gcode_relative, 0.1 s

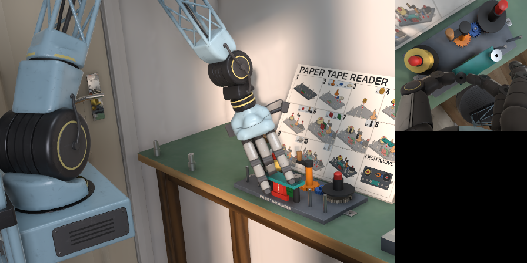R 610 58 72, 24 -19 -95, -44 -90 7, 20, tips 0 -23 158, 30 110 168, 0 21 159, -30 110 168. Base. Camera -125 -1006 621, 43 85 -32, 87 -48 -9

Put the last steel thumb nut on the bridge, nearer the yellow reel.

G91 G1 X0.0 Y0.0 Z0.0 A0.0 B-0.3 C-2.0 S5.2
